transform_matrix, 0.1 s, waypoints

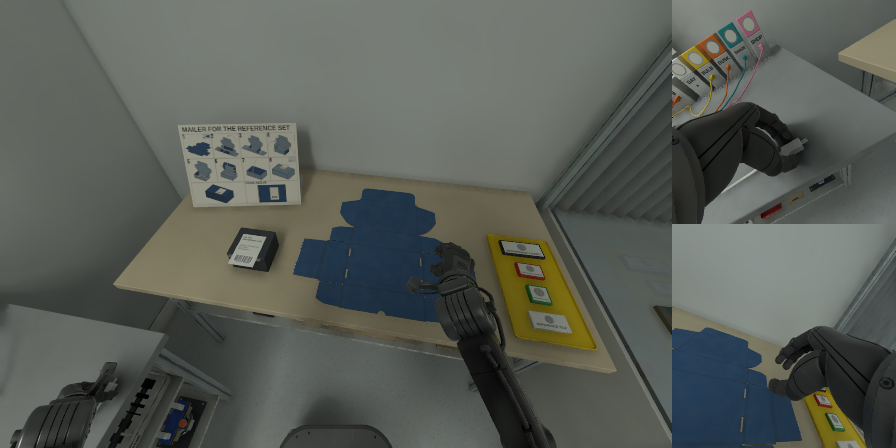R 465 -231 1015, 52 2 -85, 76 -48 45, 21, tips 13 22 104, 20 56 106, 5 57 105, -8 34 56, -18 33 50. L 231 493 864, 26 -4 -97, -16 -99 0, 21, tips 13 -23 104, 20 -57 106, 5 -56 105, -9 -34 56, -18 -33 50. Base. Head 0 48. Camera 129 1 1513, 67 0 -74, 0 -100 0
right matrix: 0.397 0.755 0.521 0.465 0.879 -0.476 0.021 -0.231 0.264 0.450 -0.853 1.015; gripper: 0.021; thumb: 0.013 0.022 0.104; index: 0.020 0.056 0.106; middle: 0.005 0.057 0.105; ring: -0.008 0.034 0.056; little: -0.018 0.033 0.050
left matrix: 0.953 -0.164 0.255 0.231 -0.158 -0.986 -0.042 0.493 0.259 0.000 -0.966 0.864; gripper: 0.021; thumb: 0.013 -0.023 0.104; index: 0.020 -0.057 0.106; middle: 0.005 -0.056 0.105; ring: -0.009 -0.034 0.056; little: -0.018 -0.033 0.050
base: 0.000 0.000 0.000
head: 0.001 0.837

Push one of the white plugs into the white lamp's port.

right matrix: 0.402 0.751 0.523 0.465 0.876 -0.482 0.019 -0.232 0.267 0.451 -0.852 1.015; thumb: 0.013 0.022 0.105; index: 0.020 0.057 0.106; little: -0.017 0.033 0.049
left matrix: 0.953 -0.165 0.255 0.231 -0.159 -0.986 -0.045 0.493 0.259 0.002 -0.966 0.863; gripper: 0.020; thumb: 0.013 -0.024 0.104; index: 0.020 -0.055 0.106; middle: 0.005 -0.057 0.105; ring: -0.009 -0.034 0.055
base: 0.000 -0.001 0.000
